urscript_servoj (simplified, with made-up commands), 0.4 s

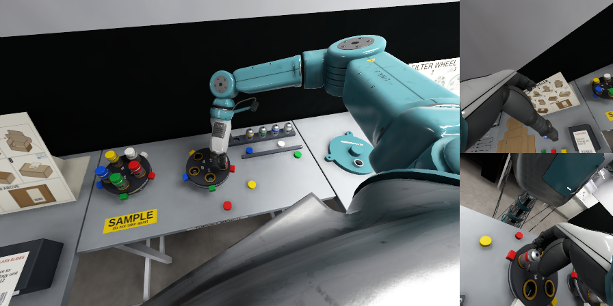R joints 86 44 -103 91 122 -73 -97, 391 -185 117, 1 -1 -100, -70 72 -1, 24, tips 14 26 124, 25 65 125, 6 66 125. L joints 108 58 -49 97 80 -112 33, 446 350 529, 0 0 -100, -100 0 0, 96, tips 15 12 123, 21 -106 124, 4 -106 125. Torso joints 392. Base. Head -31 54. Camera 104 -39 589, 51 -31 -81, -52 -85 0
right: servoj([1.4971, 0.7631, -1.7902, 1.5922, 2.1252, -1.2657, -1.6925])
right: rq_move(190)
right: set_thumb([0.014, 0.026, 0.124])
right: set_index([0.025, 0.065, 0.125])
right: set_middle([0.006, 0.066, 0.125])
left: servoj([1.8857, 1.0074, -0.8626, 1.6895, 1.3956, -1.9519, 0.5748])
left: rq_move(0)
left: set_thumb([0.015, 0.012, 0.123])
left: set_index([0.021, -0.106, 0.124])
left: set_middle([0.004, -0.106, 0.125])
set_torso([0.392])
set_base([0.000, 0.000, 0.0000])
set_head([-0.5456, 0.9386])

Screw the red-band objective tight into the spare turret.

right: servoj([1.5731, 1.0112, -1.9334, 1.9221, 1.8959, -0.6871, -0.8648])
right: rq_move(230)
right: set_thumb([0.017, 0.046, 0.118])
right: set_index([0.022, 0.055, 0.122])
right: set_middle([0.006, 0.057, 0.121])
left: servoj([1.8821, 1.0097, -0.8630, 1.6909, 1.3949, -1.9493, 0.5737])
set_torso([0.393])
set_base([0.000, 0.000, -0.0003])
set_head([-0.5428, 0.9384])
